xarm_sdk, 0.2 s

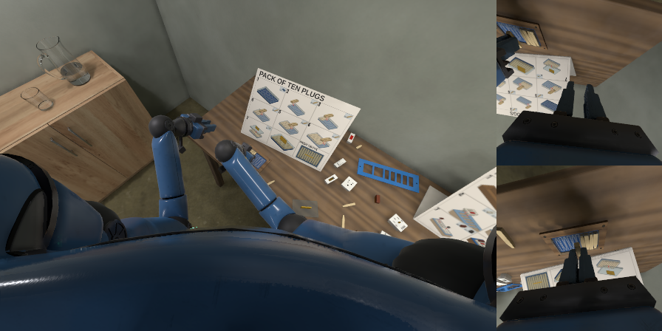R 492 42 57, 42 -31 -85, 59 81 0, 8. L 560 213 158, 60 -43 -67, 59 81 1, 22. Base. Camera 91 7 789, 44 5 -90, 11 -99 0
right.set_servo_cartesian([492.0, 41.9, 57.4, -179.8, 31.7, 144.1])
right.set_gripper_position(73)
left.set_servo_cartesian([560.0, 213.3, 157.7, 179.5, 47.8, 143.7])
left.set_gripper_position(199)
base.move(0.0, 0.0, 0.0)

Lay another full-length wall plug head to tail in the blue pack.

right.set_servo_cartesian([501.1, 34.2, 47.5, -180.0, 25.1, 144.0])
right.set_gripper_position(64)
left.set_servo_cartesian([560.4, 212.8, 157.5, 179.4, 47.7, 143.7])
